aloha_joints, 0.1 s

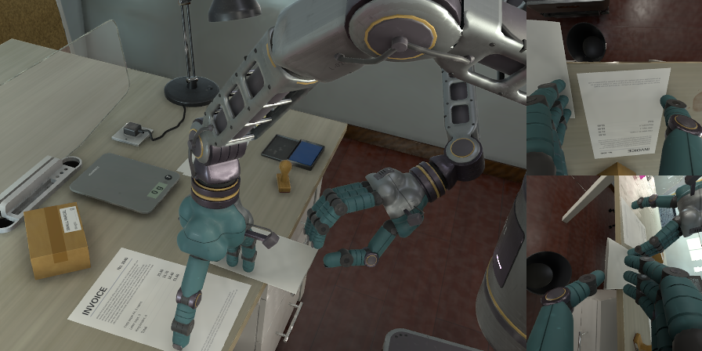R joints 55 86 25 139 -29 -58 -58, 511 26 40, 69 53 -50, 61 -5 79, 40, tips 0 -36 232, 37 34 235, 0 33 235, -37 34 235. L joints 15 57 12 96 -59 40 -52, 699 235 33, 0 6 -100, 6 100 6, 202, tips 0 119 232, 37 -116 234, 0 -117 234, -37 -117 234. Torso joints 149. Camera 421 987 923, 20 -78 -60, -95 -30 7
[0.259, 1.000, 0.210, 1.668, -1.027, 0.693, -0.906, 1.00, 0.000, 0.119, 0.232, 0.037, -0.116, 0.234, 0.000, -0.117, 0.234, -0.037, -0.117, 0.234, 0.952, 1.495, 0.429, 2.422, -0.505, -1.006, -1.016, 0.20, 0.000, -0.036, 0.232, 0.037, 0.034, 0.235, 0.000, 0.033, 0.235, -0.037, 0.034, 0.235, 0.149]

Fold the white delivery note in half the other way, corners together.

[0.236, 1.008, 0.190, 1.667, -1.046, 0.697, -0.879, 1.00, 0.000, 0.120, 0.232, 0.037, -0.115, 0.235, 0.000, -0.116, 0.235, -0.037, -0.116, 0.235, 0.984, 1.608, 0.378, 2.328, -0.687, -1.058, -1.039, 0.20, 0.000, -0.036, 0.231, 0.037, 0.034, 0.235, 0.000, 0.032, 0.235, -0.037, 0.033, 0.234, 0.150]
